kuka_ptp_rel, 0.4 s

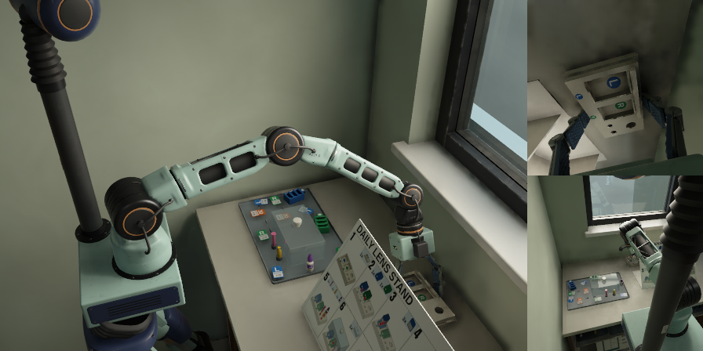R joints -9 76 -28 54 3 52 87, 689 -157 21, 1 -42 -91, 100 4 -1, 107. Torso joints 386. Base. Camera 63 -978 1110, 22 79 -58, 96 -29 -4

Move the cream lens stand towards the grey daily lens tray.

PTP_REL {A1 0.01, A2 -0.32, A3 -0.03, A4 -0.13, A5 -0.04, A6 0.41, A7 -0.13}
GRIP(97.0)
